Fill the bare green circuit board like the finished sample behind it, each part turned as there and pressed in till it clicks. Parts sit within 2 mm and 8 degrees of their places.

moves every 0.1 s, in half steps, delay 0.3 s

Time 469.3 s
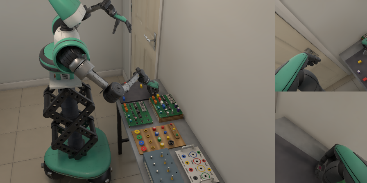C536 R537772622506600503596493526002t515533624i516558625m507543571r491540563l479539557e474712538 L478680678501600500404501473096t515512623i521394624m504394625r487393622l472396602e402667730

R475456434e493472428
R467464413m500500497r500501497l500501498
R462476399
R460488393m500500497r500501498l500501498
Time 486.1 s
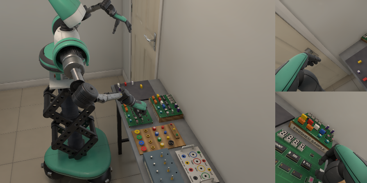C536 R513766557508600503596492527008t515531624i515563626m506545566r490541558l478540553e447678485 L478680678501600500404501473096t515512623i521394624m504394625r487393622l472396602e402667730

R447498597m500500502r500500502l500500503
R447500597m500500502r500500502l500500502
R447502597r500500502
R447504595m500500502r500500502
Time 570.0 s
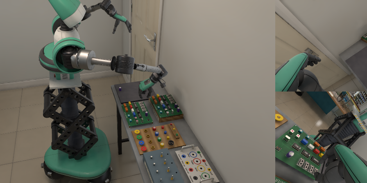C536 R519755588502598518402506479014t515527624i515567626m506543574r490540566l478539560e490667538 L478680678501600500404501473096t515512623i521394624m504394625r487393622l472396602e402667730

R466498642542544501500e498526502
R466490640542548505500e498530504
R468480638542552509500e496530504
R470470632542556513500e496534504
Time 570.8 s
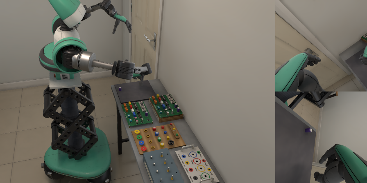C536 R508754644526578557409501541013t515527624i515567626m506543574r490540566l478539560e490677541 L478680678501600500404501473096t515512623i521394624m504394625r487393622l472396602e402667730

R495456560529570534500
R497460544525570538500
R498466528521570540500
R498476514517568542500
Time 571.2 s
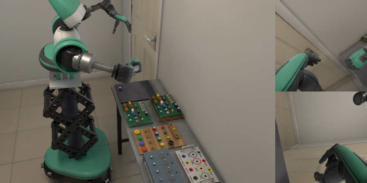C536 R506745664539570559438472573013t515527624i515567626m506543574r490540566l478539560e489683543 L478680678501600500404501473096t515512623i521394624m504394625r487393622l472396602e402667730

R496484498515566544500
R494492486511566544500e486538506
R490500474505564542500
R485504466501560540500
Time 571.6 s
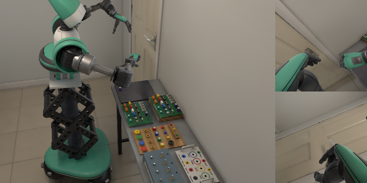C536 R506738670545574549489450586013t515527624i515567626m506543574r490540566l478539560e487691544 L478680678501600500404501473096t515512623i521394624m504394625r487393622l472396602e402667730

R477510460499556540500
R473510456497552538500
R469512452493548534500
R467512447492544530500
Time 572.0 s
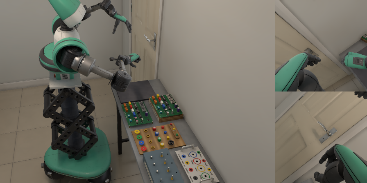C536 R504738665540585534541450576013t515527624i515567626m506543574r490540566l478539560e484698545 L478680678501600500404501473096t515512623i521394624m504394625r487393622l472396602e402667730

R465512447490540528500
R465508449490536526500
R467506453490532524500
R467504457490528520500
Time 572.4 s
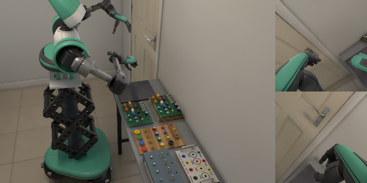C536 R497741655526594520575467557013t515527624i515567626m506543574r490540566l478539560e481703546 L478680678501600500404501473096t515512623i521394624m504394625r487393622l472396602e402667730

R471504462490524516500
R474502468490518514500
R478500472492514510500
R482500478494512508500
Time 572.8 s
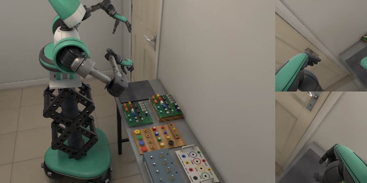C536 R490743644514599510591484539013t515527624i515567626m506543574r490540566l478539560e478707546 L478680678501600500404501473096t515512623i521394624m504394625r487393622l472396602e402667730

R490500486494508506500
R496498494
R498498498
hold
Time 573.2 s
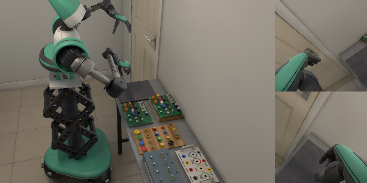C536 R485743638507600503595493529013t515527624i515567626m506543574r490540566l478539560e477709546 L478680678501600500404501473096t515512623i521394624m504394625r487393622l472396602e402667730

R500500500
hold
R500500500
R492500498
R480500494
R472518492
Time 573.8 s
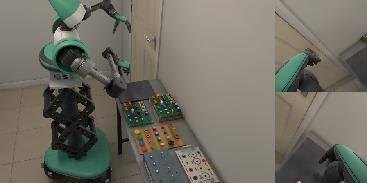C536 R484743637505600501596495528013t515527624i515567626m506543574r490540566l478539560e477709547 L478680678501600500404501473096t515512623i521394624m504394625r487393622l472396602e402667730

R470542492t500499500i500501500
R474568494502500498500
R480582496e480520486
R488580496t500499500
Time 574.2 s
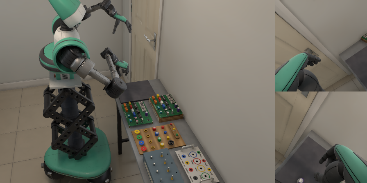C536 R481744636505600501596495528013t515527624i515567626m506543574r490540566l478539560e476710546 L478680678501600500404501473096t515512623i521394624m504394625r487393622l472396602e402667730

R492566498502498500500
R496546498
R498530500
R500514500
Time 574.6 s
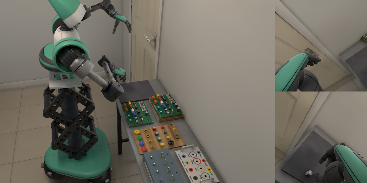C536 R477759635506600502596494528015t515526625i515568626m506544574r490540566l478539560e472714544 L478680678501600500404501473096t515512623i521394624m504394625r487393622l472396602e402667730

hold
hold
hold
R500508500
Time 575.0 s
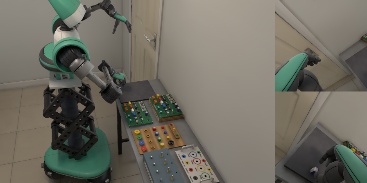C536 R477766635506600503595494529015t515525625i515568626m506544574r490540566l478539560e470716543 L478680678501600500404501473096t515512623i521394624m504394625r487393622l472396602e402667730

R500516498
R500524498
R500524500t500503500i500496500
R500520500500502500500t500506500i500494500
R500512500i500494500
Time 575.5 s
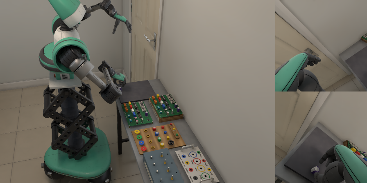C536 R477768635506600503595494529015t515525625i515568626m506544574r490540566l478539560e470717543 L478680678501600500404501473096t515512623i521394624m504394625r487393622l472396602e402667730

Rt500505500i501493500
Rt500505500i501493500
R500500500t500500499i501495500
Rt501505498i501495498m500500499l500501499
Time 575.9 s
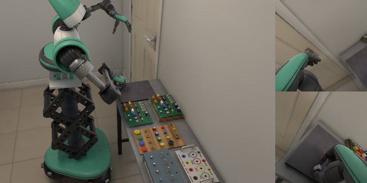C536 R477772635506600503596494528008t515530625i515563626m506544574r490540566l478539560e469718543 L478680678501600500404501473096t515512623i521394624m504394625r487393622l472396602e402667730

Rt501509497i501491496m500500497r500501498l501501498
Rt501514496i501489495r500500497l501500497
Rm500500497r500500497l501500497
R500494500i502490497m500500497r500500497
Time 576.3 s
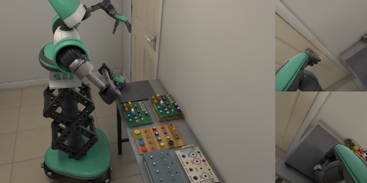C536 R477772635506600503596493528007t515530624i516559626m506544574r490540566l478539560e468718543 L478680678501600500404501473096t515512623i521394624m504394625r487393622l472396602e402667730

R500486500t501512497m500500497r500500497l501500498e508492502
R502474498m500500497r500500497l501501498
R504466492
R510458480i501488496m500500497r500501497l500500498
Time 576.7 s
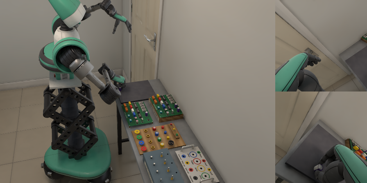C536 R477772635506600503596494528005t515531624i516559625m506544571r490540562l479539556e468718543 L478680678501600500404501473096t515512623i521394624m504394625r487393622l472396602e402667730

R521452466
R533452446m500500497r500501497l500500498
R545456429e513458424
R553464417m500500497r500501498e507448410
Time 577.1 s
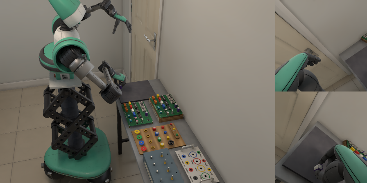C536 R478766633506600503596494528005t515532624i516560626m506544568r490540560l479540554e470716541 L478680678501600500404501473096t515512623i521394624m504394625r487393622l472396602e402667730

R557472411m500501498l500501499e497446404
R555482409e483446404
R555490409m500501499r499502499l500501499e475446408
R557494409e469442414
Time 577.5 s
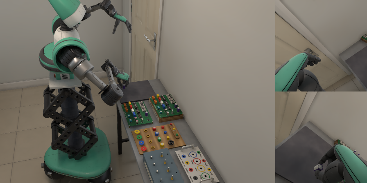C536 R486757620506600503596493528005t515532624i516560626m507544564r490541557l479540552e473708527 L478680678501600500404501473096t515512623i521394624m504394625r487393622l472396602e402667730

R559498407
R557500407
R557500409
R557504409
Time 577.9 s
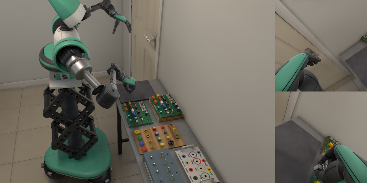C536 R497755602506600503596493528006t515532624i516560626m507545563r490543556l478541551e468697508 L478680678501600500404501473096t515512623i521394624m504394625r487393622l472396602e402667730

R557506409
R555514409
R557520409
R553528415
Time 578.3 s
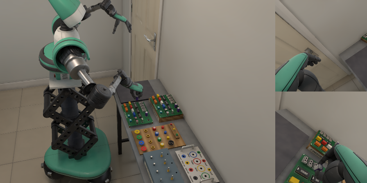C536 R509755583506600503596493528006t515532624i516560626m507545563r490543556l478541551e460686495 L478680678501600500404501473096t515512623i521394624m504394625r487393622l472396602e402667730

R547536425
R537542441
R527542456
R516536474
